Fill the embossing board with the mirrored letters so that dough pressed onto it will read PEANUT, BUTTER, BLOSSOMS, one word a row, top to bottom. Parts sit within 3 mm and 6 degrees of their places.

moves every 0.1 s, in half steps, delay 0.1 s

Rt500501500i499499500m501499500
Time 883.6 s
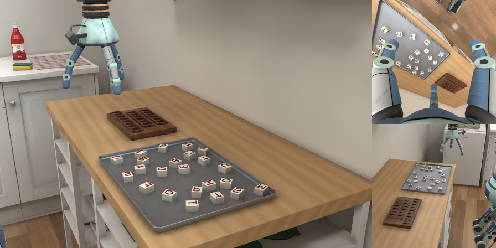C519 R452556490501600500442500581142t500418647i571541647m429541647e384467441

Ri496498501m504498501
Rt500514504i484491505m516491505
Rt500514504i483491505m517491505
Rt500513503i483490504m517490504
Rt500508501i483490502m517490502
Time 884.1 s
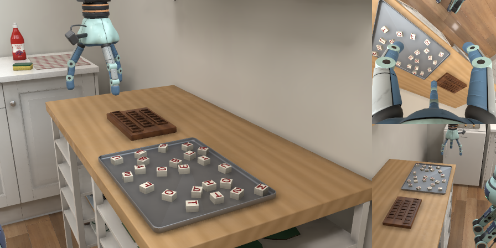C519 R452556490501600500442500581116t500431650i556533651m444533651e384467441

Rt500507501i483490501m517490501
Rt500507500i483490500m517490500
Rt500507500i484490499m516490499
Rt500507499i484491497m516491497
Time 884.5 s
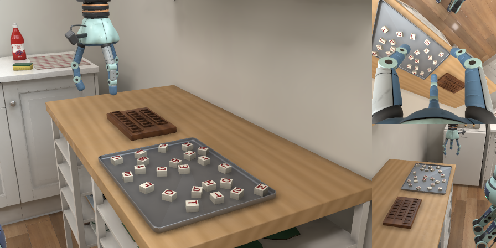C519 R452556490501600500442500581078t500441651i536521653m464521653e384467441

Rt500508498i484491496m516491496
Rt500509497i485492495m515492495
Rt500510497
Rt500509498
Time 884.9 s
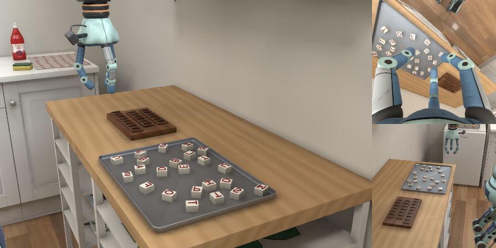C519 R452556490501600500442500581042t500452649i517510648m483510648e384467441

R500502500
Ri499499500m501499500e504488502
R500502500e508474505
Re509468506
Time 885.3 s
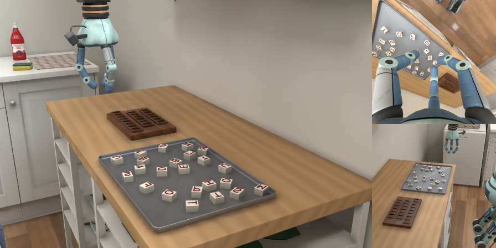C519 R451556489501600500442500581033t500459647i514508647m486508647e384464442

R501502502e509470506
Re508478505
hold
hold
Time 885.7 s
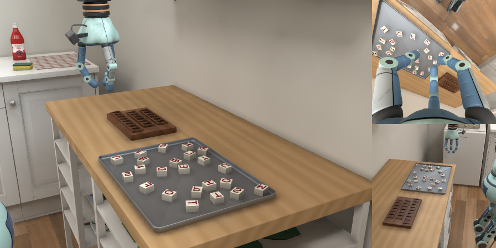C519 R452556490501600500442500581032t500459647i513508647m487508647e386460443

hold
hold
hold
hold
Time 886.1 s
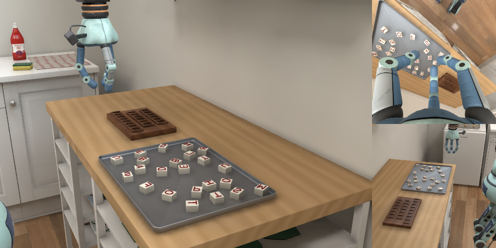C519 R451556490501600500442500581032t500459647i513508647m487508647e386460443

B505503495
B517510485
B530518473
B539523465
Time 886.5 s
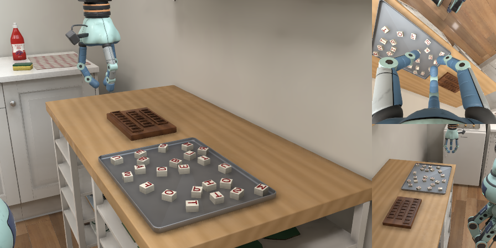C519 R453556490501600501443500582032t500459647i513508647m487508647e387460446

B540524464
B533520471
B520512482
hold
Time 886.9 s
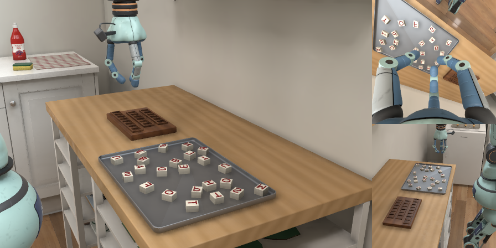C519 R468556502501600500452500588032t500459647i513508647m487508647e396460462

hold
hold
hold
hold
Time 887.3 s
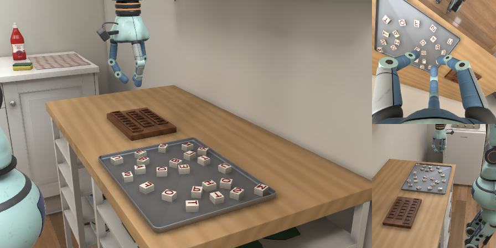C519 R468556501501600500453500588032t500459647i513508647m487508647e397460464

hold
hold
R504504495500514500500
R511512491500530500500
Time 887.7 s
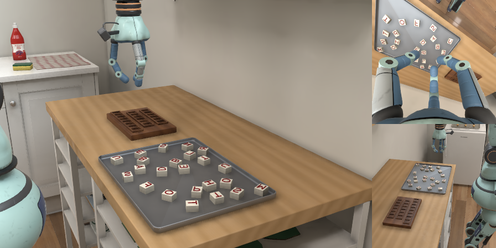C519 R468556502501600500454500589032t500459647i513508647m487508647e397460464

R519518485500546500500
R523522480500560500500
R525528477500572500500
R529530474500578500500
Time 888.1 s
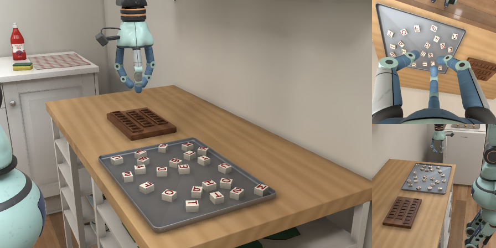C519 R472560499501600500485500599032t500459647i513508647m487508647e400460465

R531532475500580500500
R531532475499582498500
R529532474499582498500
R529532474500580500500
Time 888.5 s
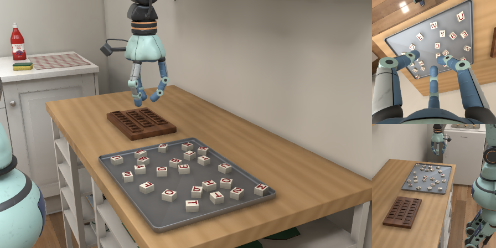C519 R479567493500600500545500589032t500459647i513508647m487508647e407461467

R530532473500582500500
R530532473500582500500
R529534474500582500500
R529534474499582498500
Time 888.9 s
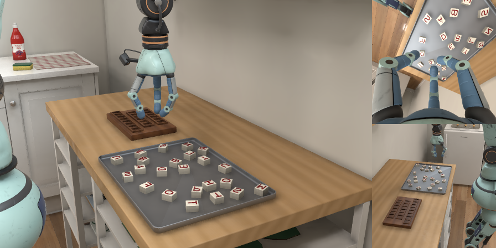C519 R486575486500600501592500538032t500459647i513508647m487508647e417464469

R529534474497580499500
R530536473500582500500
R530536473500582500500
R529536474499582498500
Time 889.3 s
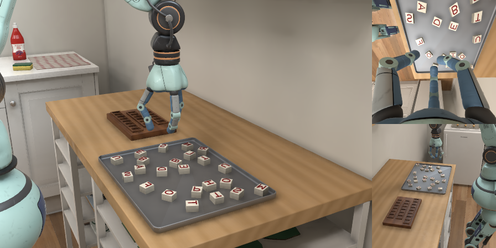C519 R493583481500600501597500477032t500459647i513508647m487508647e426468469

R529538474499580498500
R529538474500580500500
R529540474500580500500
R529542474497580499500
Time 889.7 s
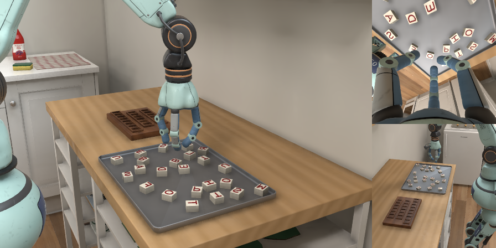C519 R499592475500600501565501424032t500459647i513508647m487508647e435472468

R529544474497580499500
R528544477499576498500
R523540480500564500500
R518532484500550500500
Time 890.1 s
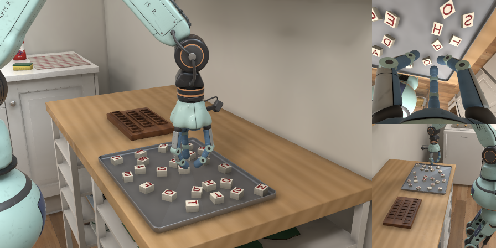C519 R505600470500600500518500402032t500459647i513508647m487508647e443477467

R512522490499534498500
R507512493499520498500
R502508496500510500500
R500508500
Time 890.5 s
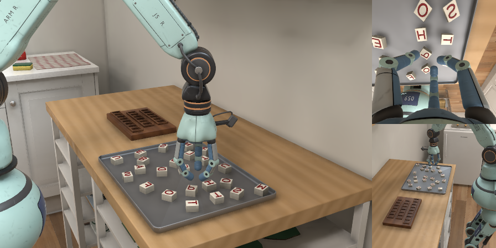C519 R508605467500600500490500401032t500459647i513508647m487508647e447480466

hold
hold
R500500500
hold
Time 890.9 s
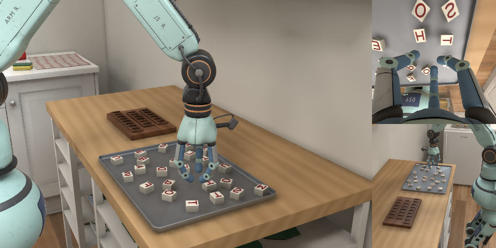C519 R508606467500600500488500401032t500459647i513508647m487508647e448481466

hold
hold
R474492512
R444488524
R422502534
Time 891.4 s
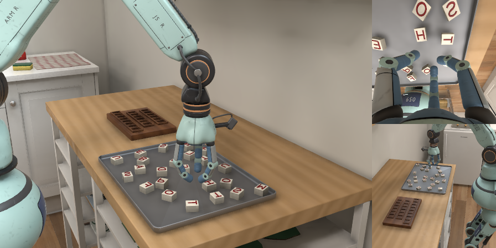C519 R506606468500600500488500401032t500459647i513508647m487508647e446479466

R417522537500498500500
R436528530
R461526518500500500500
R481518507
